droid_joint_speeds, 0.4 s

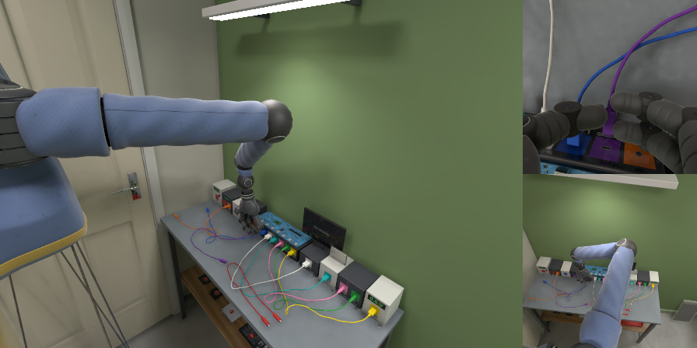R joints 87 23 -125 86 -62 -5 71, 788 -181 45, 1 -15 -99, 12 98 -15, 3, tips 0 -14 159, 15 10 162, -15 14 161. Torso joints 892. Base. Camera 37 -882 814, 69 60 -41, 66 -75 1

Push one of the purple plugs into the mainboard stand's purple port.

[0.00, 0.01, 0.01, -0.06, 0.02, 0.06, -0.09, 1.00, 0.000, 0.000, 0.000, 0.000, 0.000, 0.000, 0.000, 0.000, 0.000, 0.000, 0.000, 0.000, 0.000]
